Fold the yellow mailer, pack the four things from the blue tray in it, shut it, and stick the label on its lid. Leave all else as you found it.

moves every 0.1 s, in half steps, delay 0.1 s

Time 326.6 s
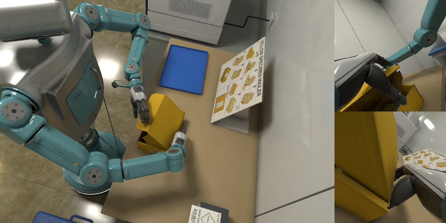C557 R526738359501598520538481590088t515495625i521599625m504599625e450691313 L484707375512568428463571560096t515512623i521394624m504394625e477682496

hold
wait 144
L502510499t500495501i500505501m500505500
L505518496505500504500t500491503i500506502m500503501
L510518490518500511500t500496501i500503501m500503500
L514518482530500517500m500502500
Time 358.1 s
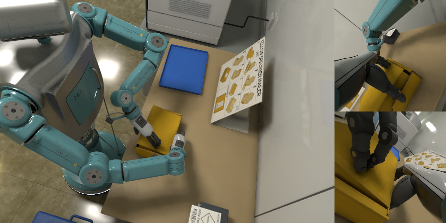C557 R525738357500598521534480592088t516496624i522598625m504599625e451690313 L492722357512599499421510561094t515508624i521398625m504399625e498667439

L497506500498496504500
L496510498498494507500
Rt499500501 L496512498499494508500
R502500499 L497512500500496507500i500501500m500501500
Rt499500501 L497512500499498506500
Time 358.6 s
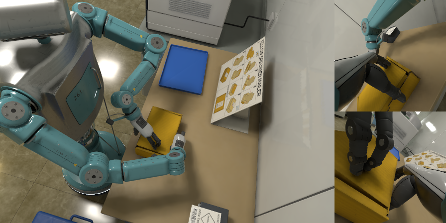C557 R525738357500598521534480592088t515495624i522598625m504599625e451690312 L491724357508600498418507557094t515508624i522398625m504398625e497668439

L500514500i499500500m500502500
L500514500501500504500i499500500
L498514501502500506500m501502501
L500514503m501503501
hold
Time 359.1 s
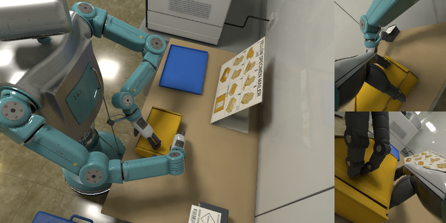C557 R525738357501598521534480592088t515495625i522598625m504599625e451690313 L491725357506600497418507556094t515507624i521399625m504397624e497670440

hold
L498514501m501504502
Rt500501500i499496500m500497500 L498510501t500498500i500503500m501506502
Rt500507500i499490500m500492500 L497492502t500493500i500509500m500511501
Rt500510500i500487500m500488500 L496468505502504506500t500489500i500512500m500514501
Rt500510499i500487500m500488500 L501444512504514505500t500489500i500511500m500512500e516458521
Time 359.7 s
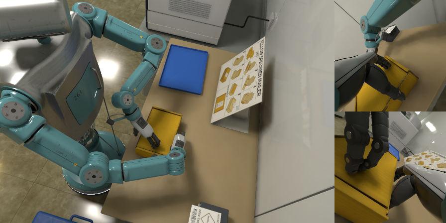C557 R526738356500598521534480592079t515499625i521592625m504594625e451690313 L490724357505600497418505557083t516503625i521405626m504404625e497670440

R500496500t500509499i500487500m500488500 L511436524505528504500t499490500i500512500m500511500e520444540
R512482496t500510500i500487500m500488500 L524448552509546506500t499490500i500512500m500512500e520442583
R523462490t500511500i500488500m500488500 L535464576512560506500t500490500i500505500m500505500e512444616
R521432484t500511500i500488500m500488500 L547480582512566506500t500492500i500504500m500505500e500448617
R511414474500502500500t500510500i500495500m500489500 L556492578512568506500t500498500i500503500
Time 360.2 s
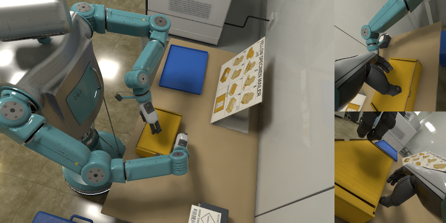C557 R529732355500598521534480592044t515514624i521572625m504575625e453687313 L496711370501600504445497584052t515487625i521420625m504420625e501657457

R500430457506514491500t500510500i500495500m500495500 L566498571512566506500t501488499i500512499m500507499
R491458444513526480500t500501500i500499500 L575498564511562504500t500501500i500501500m500501500e492466549
R478478424518536474500t501510498i500490498m500496498 L583500560511560504500t500500499
R469484406521542472500t500502500i500499500m500498500 L589498558511558504500t500504500
R466490391523544468500t500504500 L568500544508546504500t500501500
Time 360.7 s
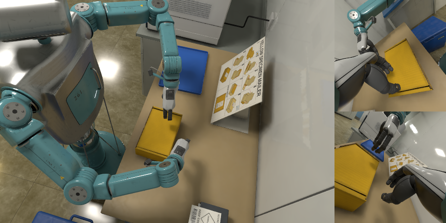C557 R527717338524593529551463578021t515527624i521562624m504565624e436694295 L518710391502599515506485599046t515484624i521423625m504422625e499648474

R464496382525546464500t500505499i500498500m500498500 L530500520502524503500
R470502383525550464500t502518495i500489497m500493498
R481510387525550464500t500502500i500499500m500499500
R493520390524550462500t499496502i500505501m500502501
R503530390524552462500
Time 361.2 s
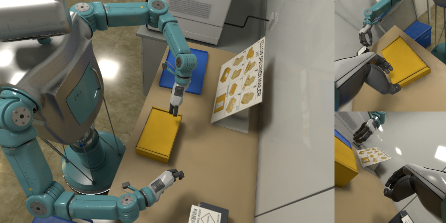C557 R522716310561573530559433544010t516536622i521559624m504562624e412704291 L522710393502599515516485598047t515484625i521423625m504422625e499650473

R513540390524552465500
R520550390524552465500t500498500m500501500
R516544418520542473500
R508526464510522487500
R503510490
